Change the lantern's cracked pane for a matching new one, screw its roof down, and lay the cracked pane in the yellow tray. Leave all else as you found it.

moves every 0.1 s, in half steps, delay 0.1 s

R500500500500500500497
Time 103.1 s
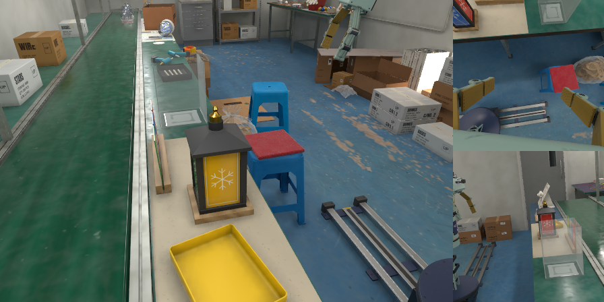C529 R593564537469595501502499600176e668392480

R491498496
R478496489498498500490
R453494478496496499500
R427492467496494499491
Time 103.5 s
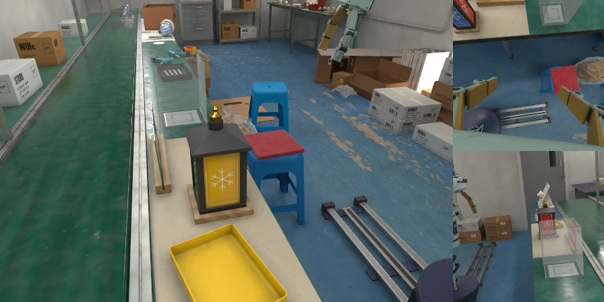C529 R590563536469595501501500600166e667392479

R410490453494492499500
R404488448494492499491
R407488446494492499500
R406488442492492498491
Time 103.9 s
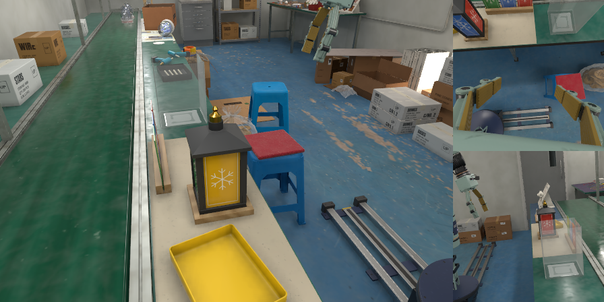C529 R572561526471596496496503600149e658394476

R408488438492494498500
R413488435494494499491
R414488429494492499500
R416488430495492497491
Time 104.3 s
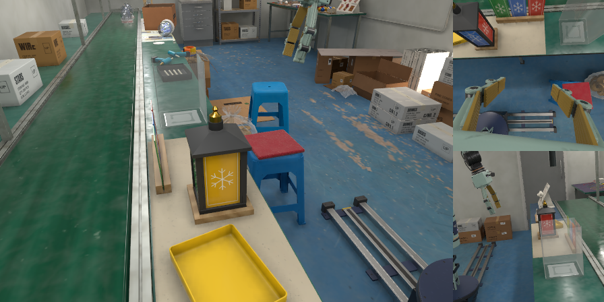C529 R553558513475596491492508599131e647398471

R419490426496494497500
R422490423496494497491
R425488419496494497500
R427490420497494495491
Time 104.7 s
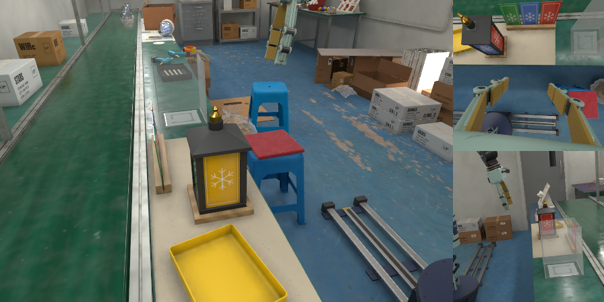C529 R536556497480597488487510599113e637402464

R429492416499496494500
R432490415499496494490
R436490412499496496500
R437492410501496494490
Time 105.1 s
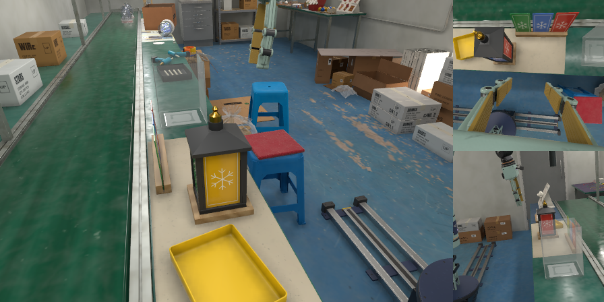C529 R521554480487598487485511598095e626406455

R441492408501496494500
R443492407503496495491
R447492408503498495500
R448488404505498495490
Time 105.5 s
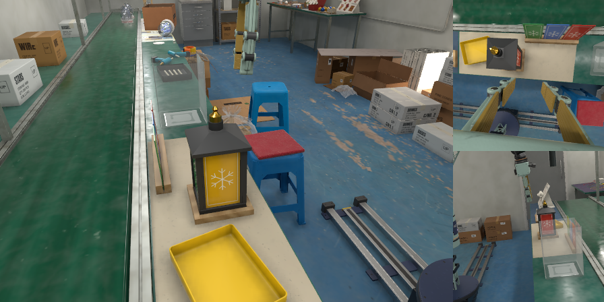C529 R509552460492599490483509598077e617411444

R451490402505498495500
R455490399505498495490
R457490399507500495500
R459490400507500497494
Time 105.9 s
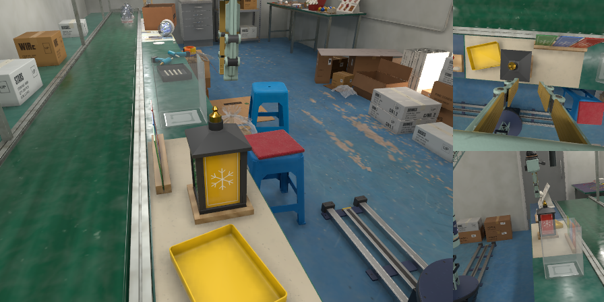C529 R499549440497600494482505598058e609416431

R465496409507500497500
R474504425507500497500
R482518449
R491528474
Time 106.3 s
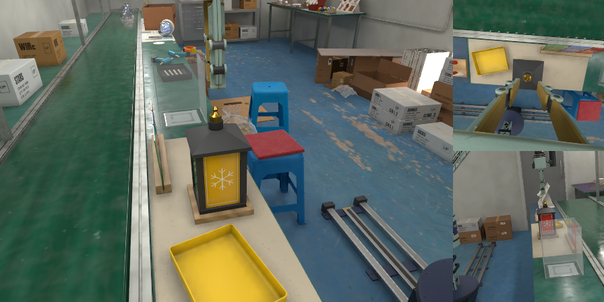C529 R492549422501600500483500598052e603422419

R497520493
hold
hold
R502500502500500500500
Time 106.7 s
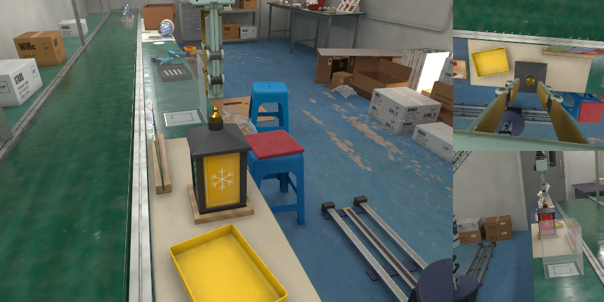C529 R492553420500600500483500598052e601424417

hold
R500502500
hold
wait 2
R500512502
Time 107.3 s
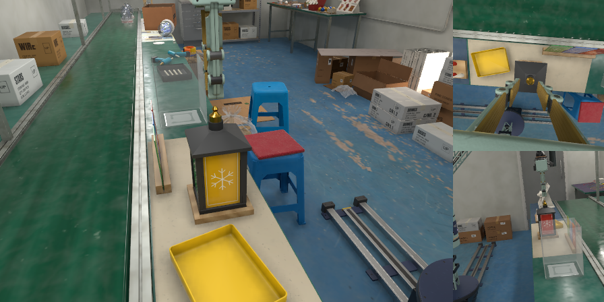C529 R492553420500600500483500598052e601424417

R501526506500500500496
R500548510
R500560510500500502492
R501558506
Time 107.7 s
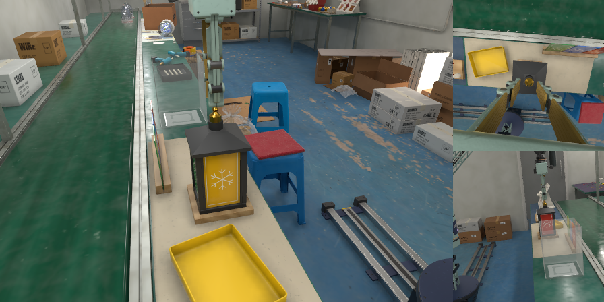C529 R492560421501600500483500598046e599426417

R502544502
R500528500
R500522500
R500510500
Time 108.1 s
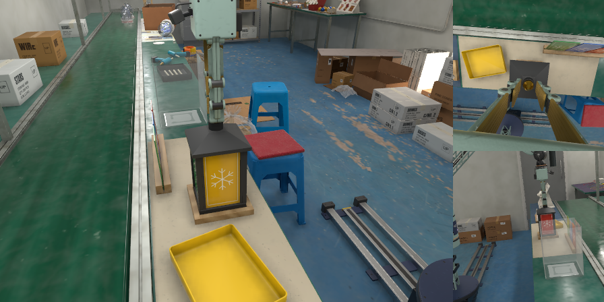C529 R492569422500600500483500598044e597429418

R500502500500500500500
hold
R500500500500500500460
R500500500500500500460
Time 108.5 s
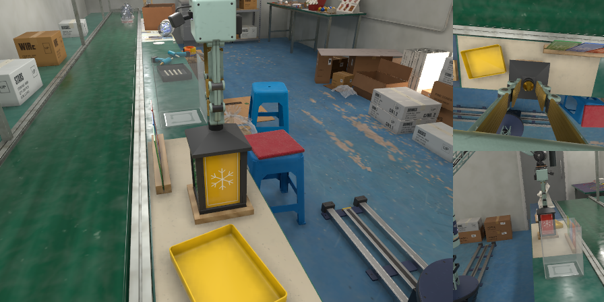C529 R492569422500600500483500598044e596430418

R500500500500500500460
hold
R500500500500500500467
hold
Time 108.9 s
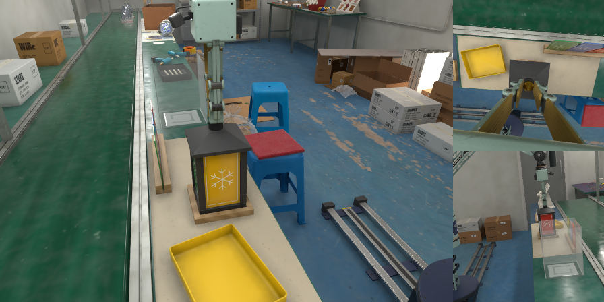C529 R492569422500600500483500598029e596430418

hold
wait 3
R500498500500466500500
R500498500500430500500
R500498500500414500500
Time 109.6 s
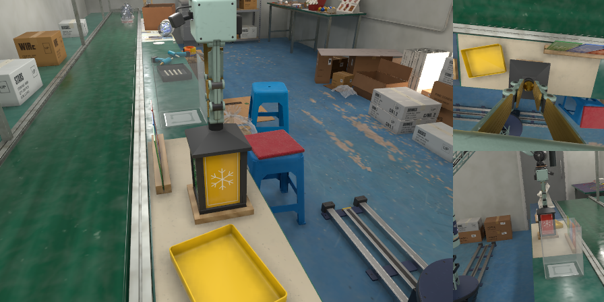C529 R492569422500600500474500597029e596430418

R500498500500416500500
R500498500500416500500
R500498500500414500500
R500498500500416500500
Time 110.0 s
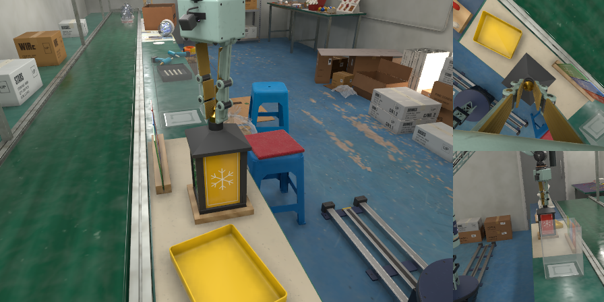C529 R492569422500600500422500563029e596430418

R500498500500416500500
R500498500500414502500
R500498500500414502500
R500498500500416500500
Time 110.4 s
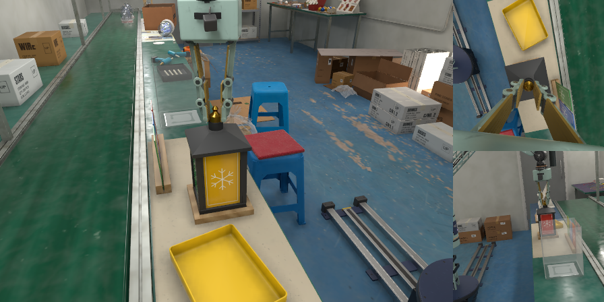C529 R492569422500600500400500505029e596430418

R500498500500416500500
R500498500500416502500
R500498500500416502500
R498498500500416500500
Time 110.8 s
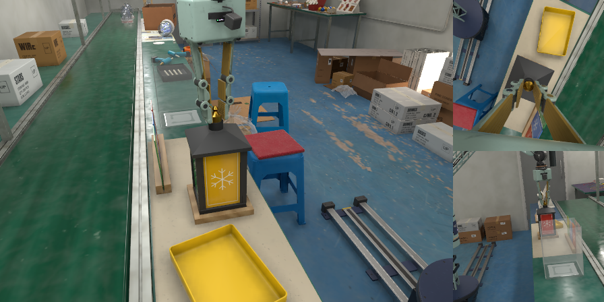C529 R492569422500600500416500446029e596430418

R500498500500416500500
R500500500500416502500
R500500500500416502500
R498498500500414500500
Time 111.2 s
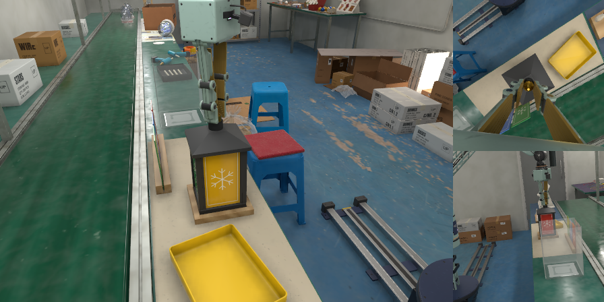C529 R492569422500600500463500407029e596430418

R498498500500414500500
R500500500500416500500
R500500500500416500500
R500498500500416500500
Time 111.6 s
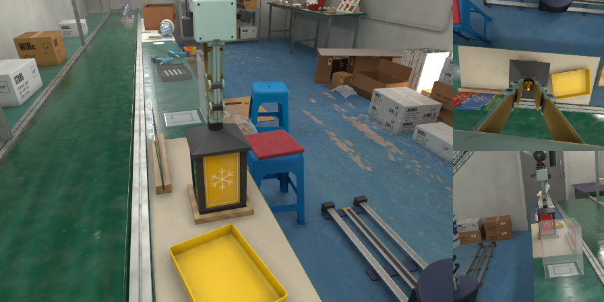C529 R492569422500600500525500403029e596430418

R500500500500414500500
R500500500500416500500
R500498500500416500500
R500498500500416500500
